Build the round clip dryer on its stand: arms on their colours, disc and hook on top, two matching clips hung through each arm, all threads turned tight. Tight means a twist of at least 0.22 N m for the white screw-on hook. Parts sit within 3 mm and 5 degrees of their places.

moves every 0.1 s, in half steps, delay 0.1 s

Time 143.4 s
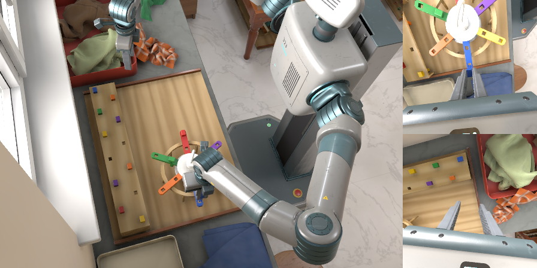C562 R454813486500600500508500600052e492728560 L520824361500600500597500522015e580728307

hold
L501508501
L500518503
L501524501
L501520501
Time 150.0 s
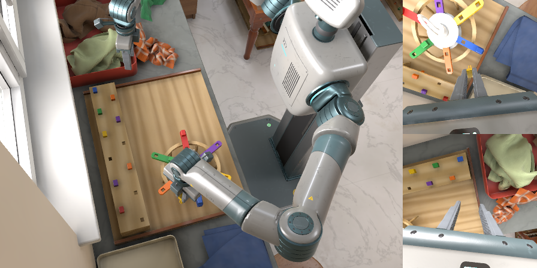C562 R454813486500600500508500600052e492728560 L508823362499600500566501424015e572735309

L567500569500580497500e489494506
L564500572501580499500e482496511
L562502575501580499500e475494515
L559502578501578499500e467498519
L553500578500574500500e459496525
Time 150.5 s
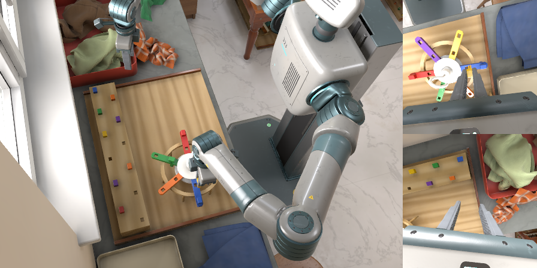C562 R454814486500600500508500600052e492728560 L523824379500600500504500400015e569733311

L543498569500562500500e460498523
L532500551500546500500e467496521
L518500530501528499500
hold
hold
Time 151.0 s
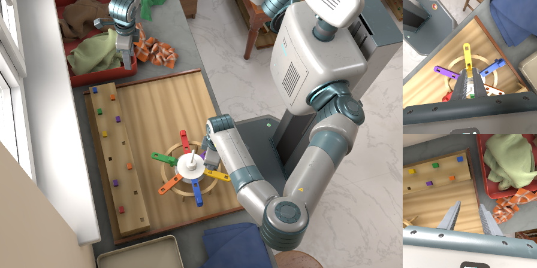C562 R454814486500600500508500600052e492728560 L529824389500600500471500404015e562733315

hold
hold
hold
L503508500
L503518500
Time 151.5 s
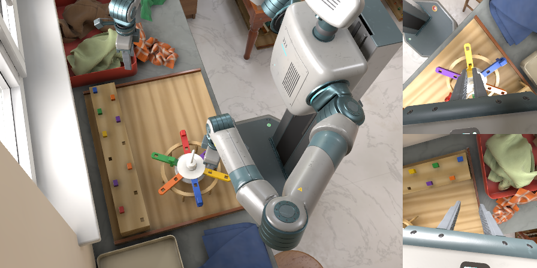C562 R454813486500600500508500600052e492728560 L529824389500600500471500404015e562733315

L503524500
L501520499
L501512499
hold
hold
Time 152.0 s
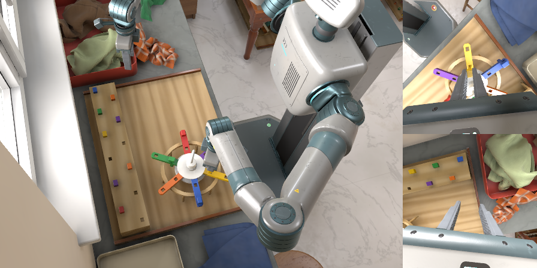C562 R454813486500600500508500600052e492728560 L530828389500600500471500404015e561735315

hold
L501524501
L501546501
L501564501
L501560501
L503540500
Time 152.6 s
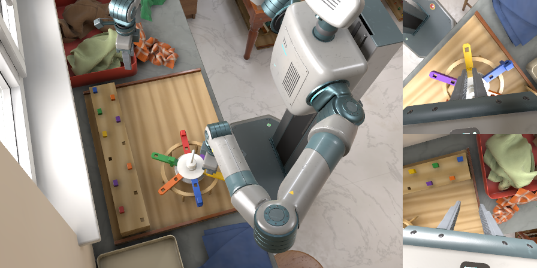C562 R453814486500600500508500600052e492728560 L530838389500600500471500404015e559742315

L503518500
hold
hold
L501500501500500500513
hold
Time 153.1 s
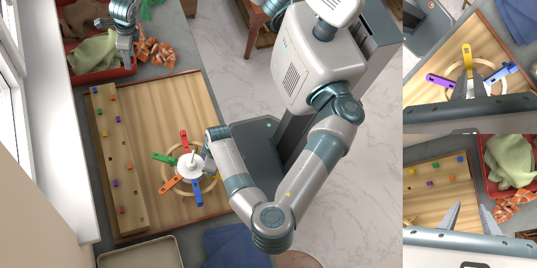C562 R454813486500600500508500600052e492728560 L530840389500600500471500404016e559744315

hold
hold
L503494500
L501476499
L498456496500502500500e511468497
L482448478499510501500e521464492
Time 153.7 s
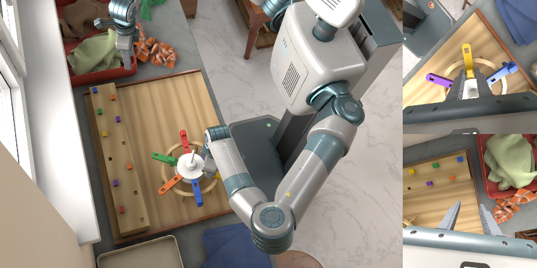C562 R454813486500600500508500600052e492728560 L529838389500600500471500404028e559742315

L463454458500518500500e530472484
L437470430500530500500e536484481
L419484411500538500500
L407496400500542500500
L400504402499544501500
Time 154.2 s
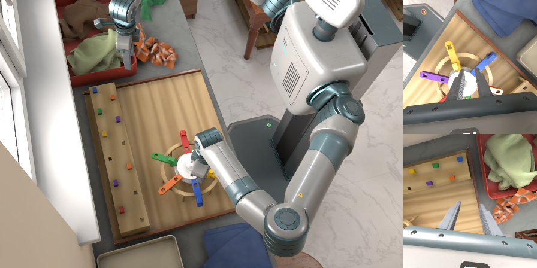C562 R454814486500600500508500600052e492728560 L518831376500600500453500412028e567738311

L395506410499546501500
L387508422499548501500e465518517
L381506438499548501500e449512529
L375508454499546501500e433516542
L368506470497546503500e418522555
